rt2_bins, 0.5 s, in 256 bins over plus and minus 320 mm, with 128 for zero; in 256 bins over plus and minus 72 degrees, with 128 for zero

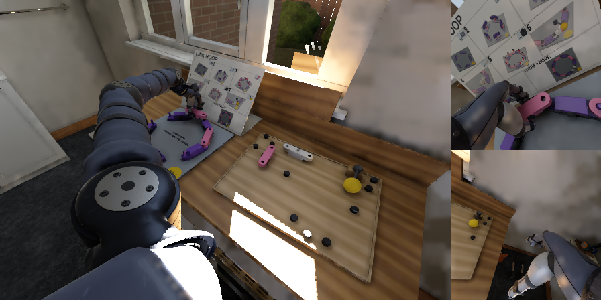R 500 -97 1061, 0 0 -100, 100 0 0, 96, tips 15 -12 123, 21 106 124, 4 106 125, -13 107 122, -28 104 102. L 420 802 794, -4 -3 -100, -91 -42 5, 33, tips 15 -21 124, 24 -69 125, 6 -69 125, -10 -43 56, -22 -42 51. Head 56 43. Camera 97 69 1284, 41 60 -69, 83 -56 0

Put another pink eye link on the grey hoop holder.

0 128 128 128 128 128 128 0 128 128 128 128 128 128 128 128 128 128 128 128 128 128 128 128 128 123 128 128 128 208 128 128 128 128 128 128 128 128 128 128 128 128 128 128 128 128 128
